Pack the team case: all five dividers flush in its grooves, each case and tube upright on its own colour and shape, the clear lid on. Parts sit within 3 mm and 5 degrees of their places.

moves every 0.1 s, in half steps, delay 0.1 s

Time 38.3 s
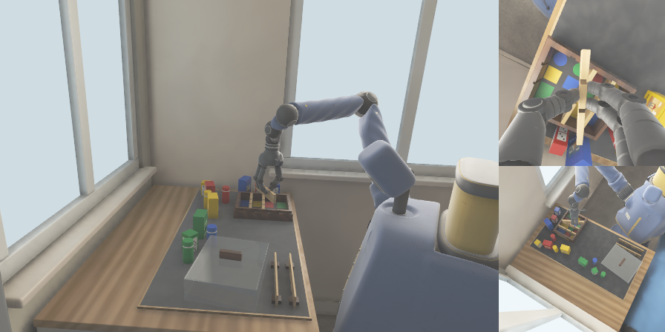C517 R526630601497600499406496466006t500487676i515515678m485515677e632538640

R549524531500554500500e545534531
R533526520500538498500e526528525
R515520507500522498500
R504512499
hold
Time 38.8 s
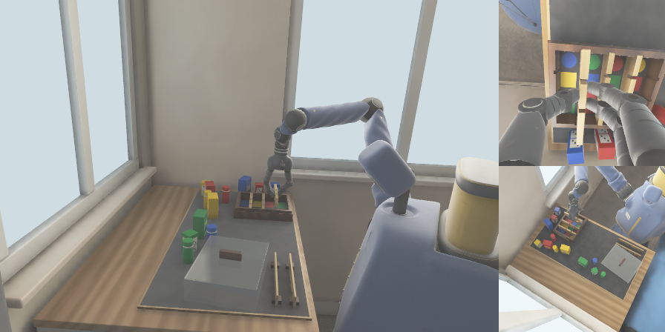C517 R535636607497600500400497504006t500487676i515515678m485515677e641545646

hold
hold
R505500497502502502500
R507504495501502504500
R507506497501500504500
R502504498
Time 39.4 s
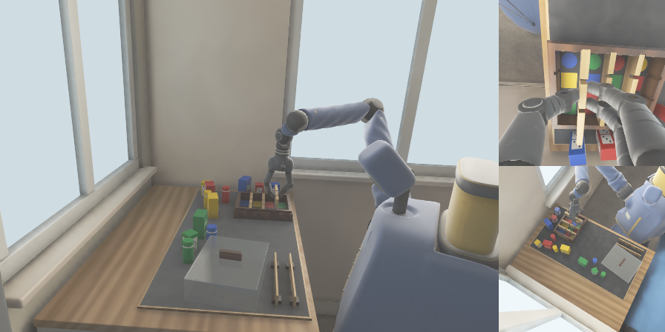C517 R536637607495600501400495505006t500487676i515515678m485515677e643546647

R500504498
R499502496
R501502496
R500504498
R500506498
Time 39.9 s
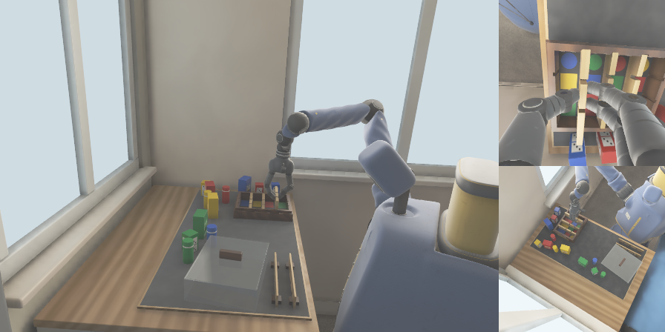C517 R536639607494600501400494504006t500487676i515515678m485515677e643547648

R500504498
hold
R501498496
hold
hold
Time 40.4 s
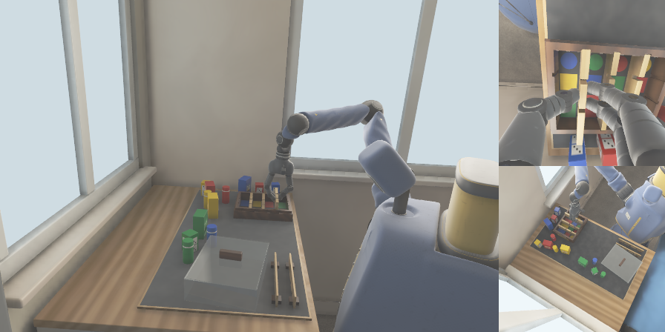C517 R536641607494600501400494504006t500487676i515515678m485515677e642548649

R500508498
R500518498
R500522498
R500522498e499510508
R501520496
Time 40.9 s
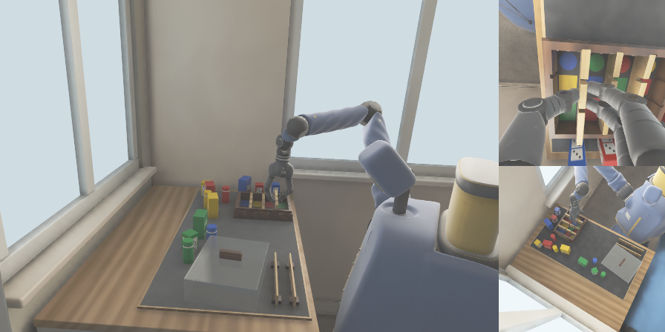C517 R536644607494600501400494504006t500487676i515515678m485515677e641550650

R501516496500500500500
R500510498
R500506498
hold
hold
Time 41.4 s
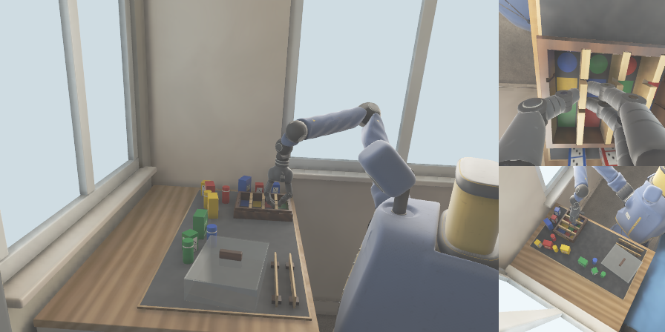C517 R536649607495600501400495504006t500487676i515515678m485515677e640551651

Rt500516493i500485494m500485494
Rt500506498i500495498m500495498
Rt500499500i500501500m500501500
Rt500498500i500502500m500502500
Rt500497500i500503500m500503500
Rt500497500i500503500m500503500
Rt500497500i500503500m500503500
Rt500496500i500501500m500501500
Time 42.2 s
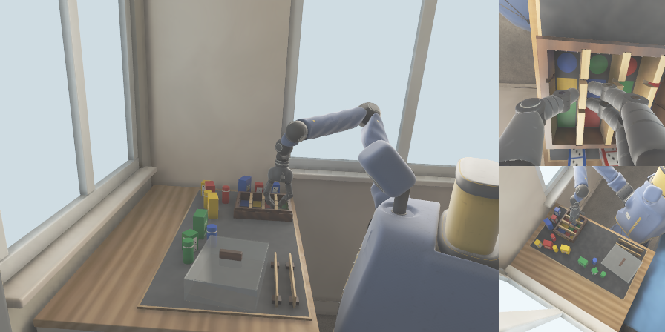C517 R536649607495600501400495504013t500483676i515519678m485519678e640551651

R502494498i500501500
R503484496500496500500t500497500
R501472492500490500500t500499500i500499500
R499454482500480498500i500499500e505478483
R500440465500470498500e501466474
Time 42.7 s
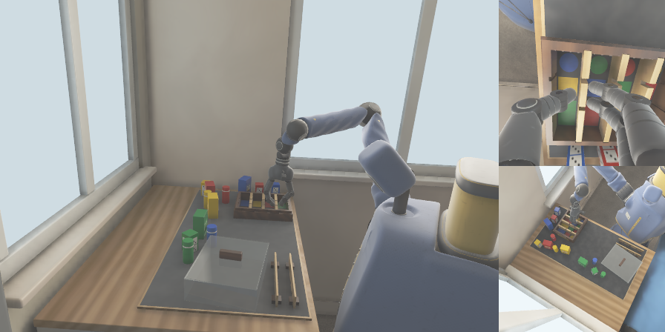C517 R536646606495600500400495501019t500479676i515520678m485520678e641550651

R501442439500460498500e493462470
R502454419500450498500e483464469
R503472407502440498500e473466469
R502486401500434498500e467470470
R503494403501432496500e465472471
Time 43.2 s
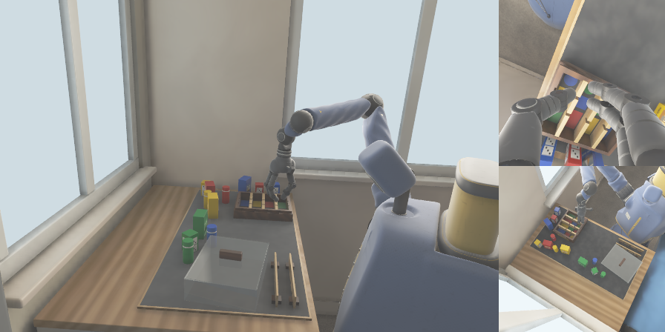C517 R537634589496600500409497459018t500479676i515519678m485520678e638539641

R503496407501430496500e463474471
R502498409500430498500e465476471
R501498413500430498500e465478471
R503498415500430498500e465478469
R503500415500430498500e465478467
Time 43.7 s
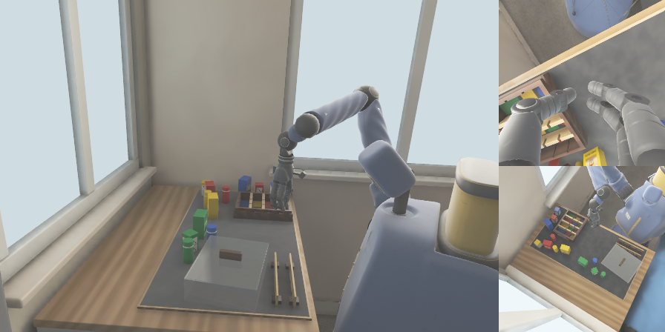C517 R537633564499600501453500412018t500479676i515519678m485520678e627530631

R501498415500430498500e466478465
R501498417500432500500e466478463
R503498417500432500500e466478463
R503498417502430500500e466480461
R503500415502430500500e467482459
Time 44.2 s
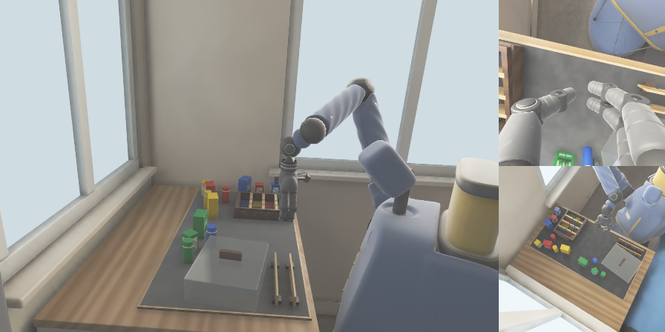C517 R538633542500600503517503402018t500479676i515519678m485520678e617522618

R503500413500432500500e467482459
R504500411500432502500e467480457
R502500409500430502500e465482455
R503502405500430502500e462484451
R502504399500432502500e459486446
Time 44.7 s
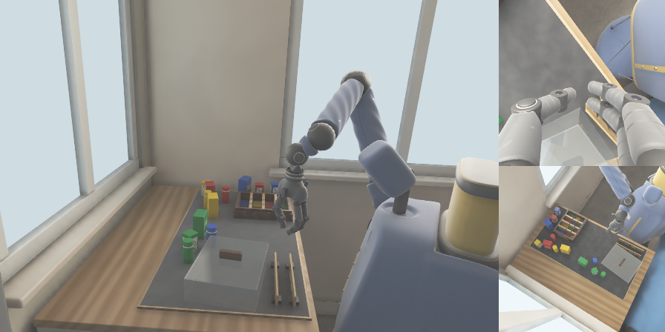C517 R539634518497600504575505434018t500479676i515519678m485520678e607515603

R503508395500436502500e456488441
R502512397500442502500e454490441
R503516407498454502500e455494447
R502520423498466502500
R501522451498478502500
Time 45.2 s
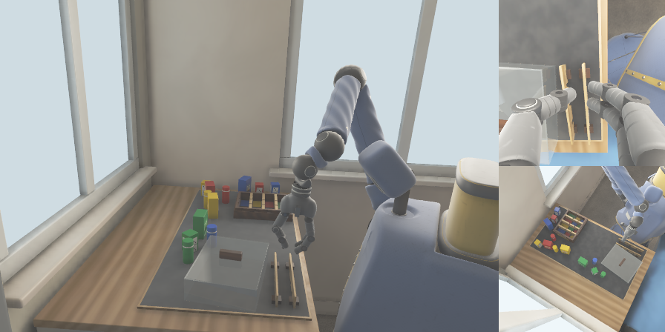C517 R539637491494600503599507484018t500479676i515519678m485520678e595510584

R500518476498488502500
R501508492
hold
R500498498498500500500
hold
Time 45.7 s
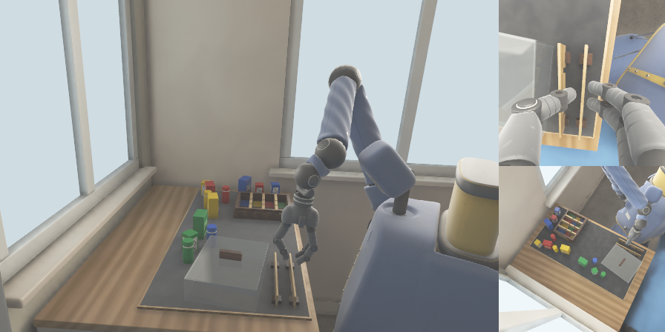C517 R540641485493600501600507495018t500479676i515519678m485520678e590511580

R498502498
R499510496
R501520494
R501530496
R500536498e477508492
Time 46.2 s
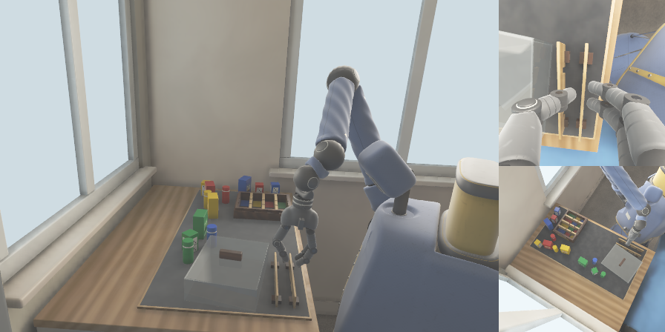C517 R540643484493600500600507496018t500479676i515519678m485520678e587512580

R500532498
R503522496t500504500i500496500m500496500
R500510498
R500502498500498500500t500504500i500495500m500496500
Rt500504500i500495500m500496500
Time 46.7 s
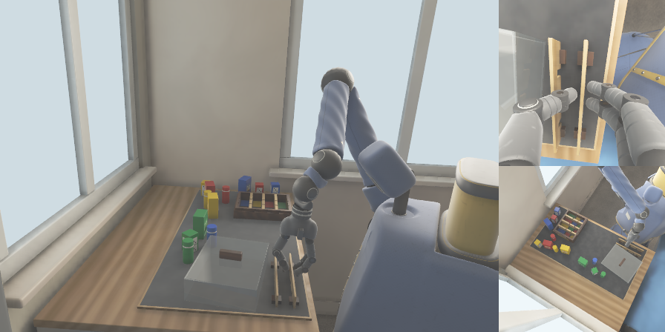C517 R540651484493600500600507496013t500481676i515517678m485517678e582513578

Rt500504500i500495500m500496500
Rt500504500i500495500m500496500
Rt500504500i500495500m500496500
Rt500499500i500500499m500496500
Rt500501500i500499499m500499500
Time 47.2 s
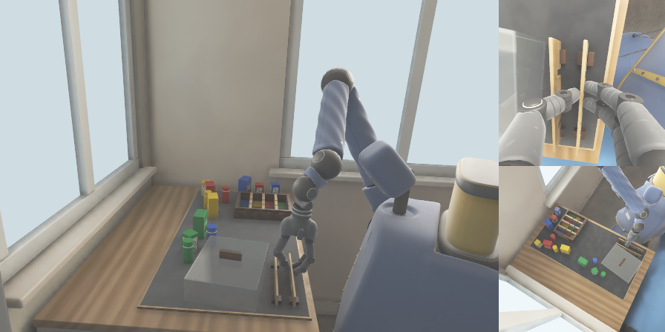C517 R540651484493600500600507496004t500486677i515512679m485512678e582513579

R500500498t500510495i500491496m500494497
Rt500520491i500485494m500488494
R500500498t500525487i500480491m500482491
Rt500523488
hold
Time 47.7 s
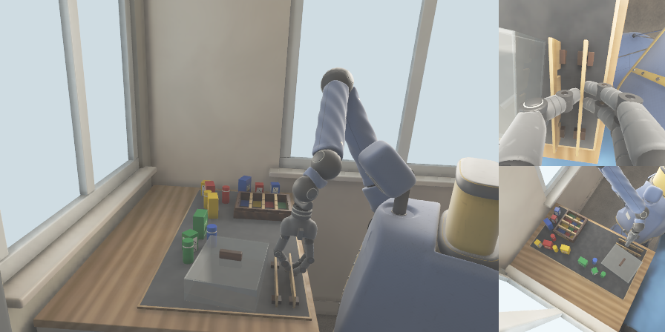C517 R540651484493600500600507496000t500488676i515511678m485511677e582513579

hold
R500490498
R500478498
R500458502500504500500
R501434506500510500500e550484517
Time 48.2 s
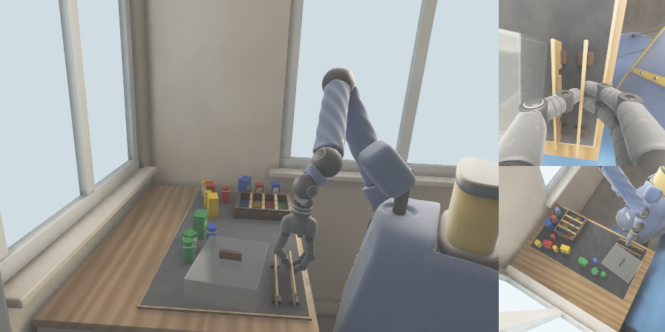C517 R540648484493600500600507496000t500488676i515511678m485511677e584513579

R500424524500518500500e562484527
R498426546500522498500e564492542
R493444572500528498500e559502555
R490464592500534498500e554508563
R490482602501538496500e547514565
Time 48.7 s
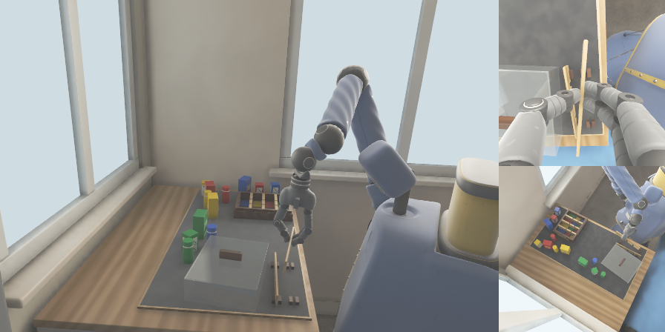C517 R538630498494600501597506475000t500488675i515511678m485511677e600510590

R491492606501542496500e544520563
R491498606502544498500e542522560
R489500608502546498500e540522558
R489500608500548498500e539522556
R491500608500550498500e539524554
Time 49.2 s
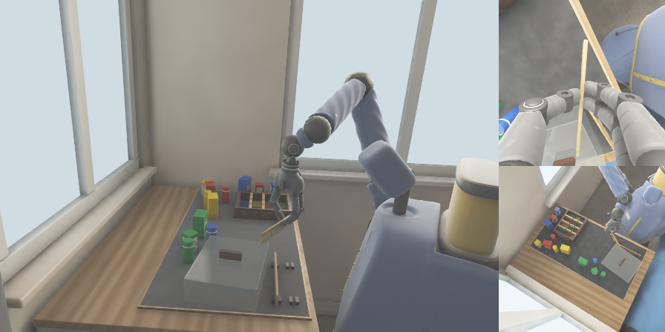C517 R535629528498600501579502438000t500488675i515511678m485511677e612516608

R491500606500550498500e538526549
R489500606500548498500e537526545
R489500608500548498500e535526543
R491502608500546498500e535528543
R491502608500544498500e533528541
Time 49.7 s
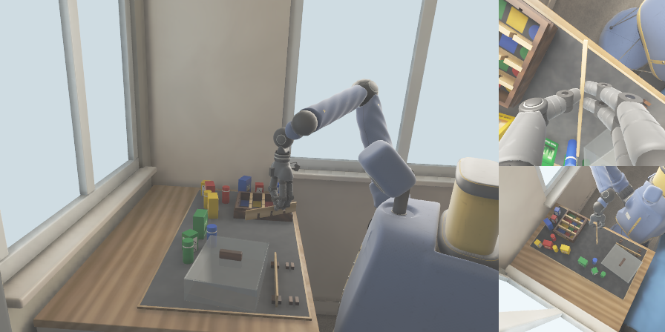C517 R533629558500600499543499410000t500488675i515511678m485511677e623524623

R489504608502542500500e530528538
R489506608502540500500e526528535
R491510608502536498500e524528535
R490516600502530500500e519528532
R490520588502524500500e513528529
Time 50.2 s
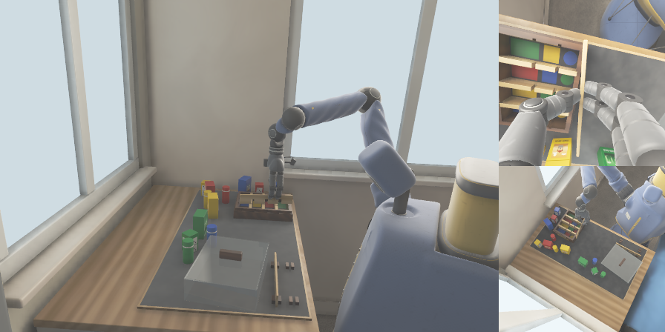C517 R530631589500600497507497400000t500488675i515511678m485511677e632532634

R495522562502516500500e506522521
R496522534502508500500
R498514512504504501500
R500504502
hold
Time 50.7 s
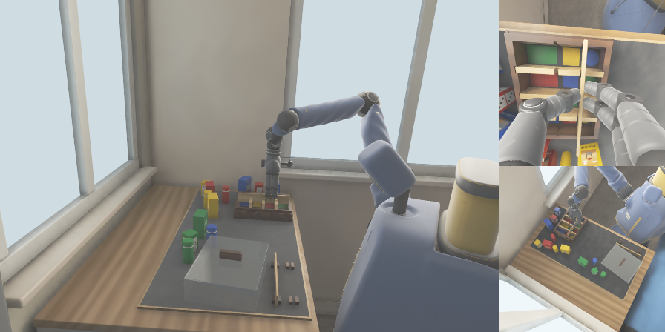C517 R528636601500600497496497400000t500489675i515511678m485511677e634538640

hold
R500498498
R498502498502500498500
R498504498
R498504498
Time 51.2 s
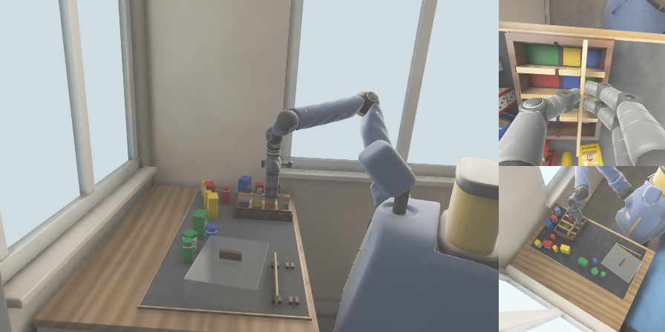C517 R528637601500600498496498400000t500489675i515511678m485511677e633537639

R500504498
R500504498
R501502496
R501502496
R500504498
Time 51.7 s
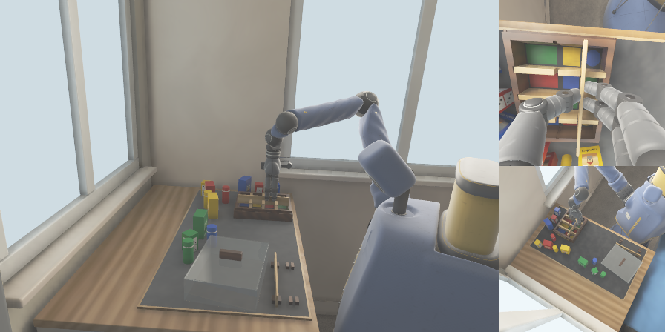C517 R528638601501600498496498400000t500489675i515511678m485511677e632538640

R500506498
R500504498
R500500498
hold
Rt500521489m500481491
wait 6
R501504496
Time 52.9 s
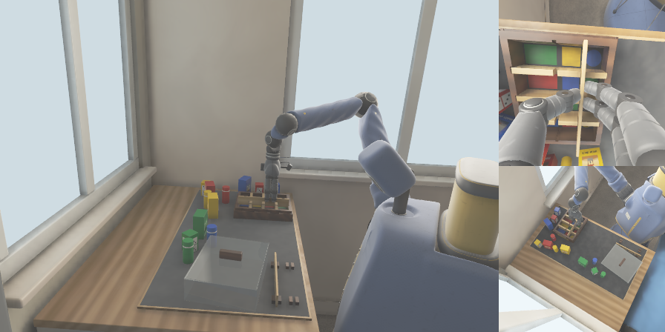C517 R528640601500600498496498400000t500488675i515511678m485511677e632539640

R501510496
R500512498
R500512498
R500510498
R500508498
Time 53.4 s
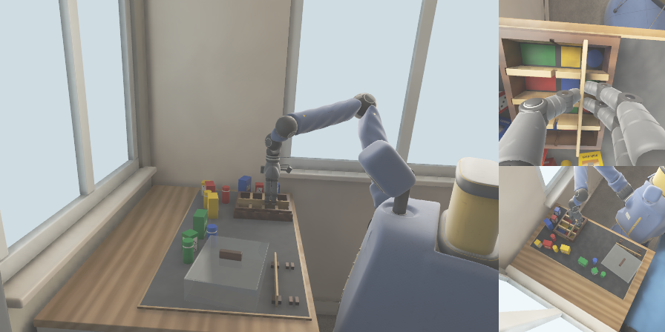C517 R528643601500600498496498400000t500488675i515511678m485511677e631540642

hold
hold
hold
R501498496500500498500t500511495i500490496m500490496
Rt500501500i500499500m500499500
R500498498500500500500t500498500i500501500m500501500
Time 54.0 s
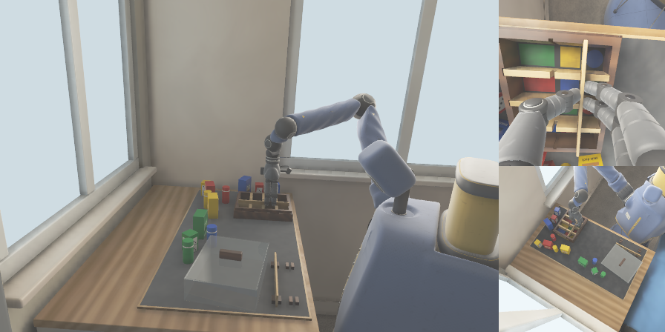C517 R528644601501600498496498400000t500488676i515511678m485511678e630540642

Rt500498500i500503500m500503500
Rt500497499i500504499m500503499
Rm500503499
Rt500498500i500503500
Rt500498501m500502501
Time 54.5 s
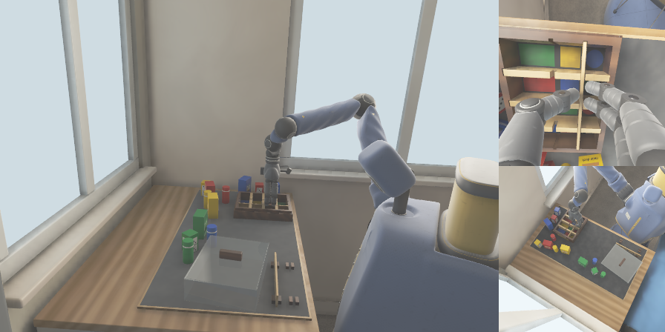C517 R528644601501600498496498400008t500484675i515515677m485515677e630541642

R501494496t500498501i500502501m500502501
R501486492t500498501m500502501
R501474484t500497500i500503500m500503500e504488489
R501464460t500497500e500480480
R502460433500502500500e490476476
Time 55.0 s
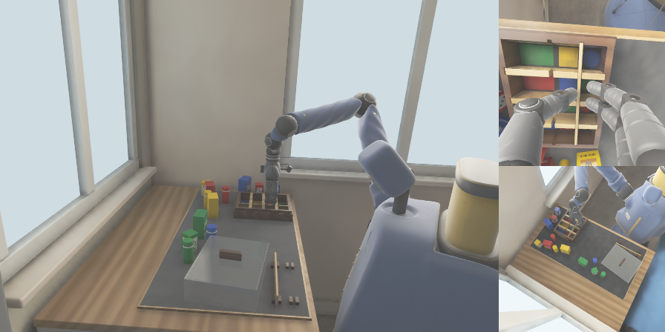C517 R528641598501600498496498400014t500481676i515518678m485518678e631539641

R500466411e482474474
R500474396500502500500e472476473
R501482391500504500500e467480472
R502486389500504500500e463482471
R502490389498504500500e460484473
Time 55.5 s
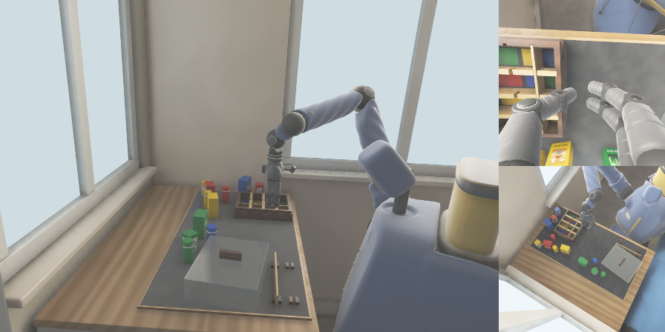C517 R528634572501600500493500400017t500479676i515519678m485519678e624531631

R502494387498504500500e456484472
R502496387498504500500e453484469
R502496387498506500500e449486466
R502498387498506500500e448488464
R502498387498504502500e444488459
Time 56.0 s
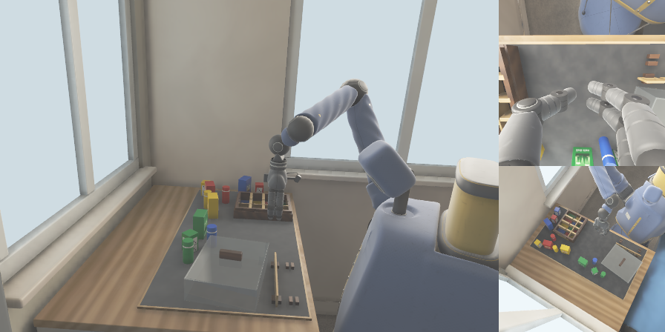C517 R529633542501600500488500401017t500479676i515519678m485519678e611524620

R502498389498504502500e443490457
R500498388498506500500e442490451
R500498386498506500500e441490445
R500498386498506500500e441490443
R502498387e442492441
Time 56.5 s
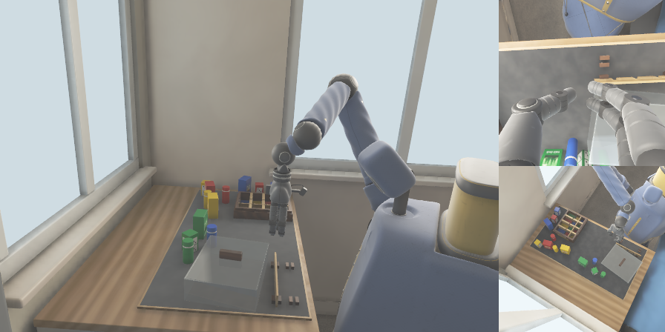C517 R529633511500600501484501401017t500479676i515519678m485519678e595519603

R502500387498504500500e443494435
R500500386498506502500e445496431
R500502386e446498427
R502504389498504500500e445500423
R502508389498504500500e447502419
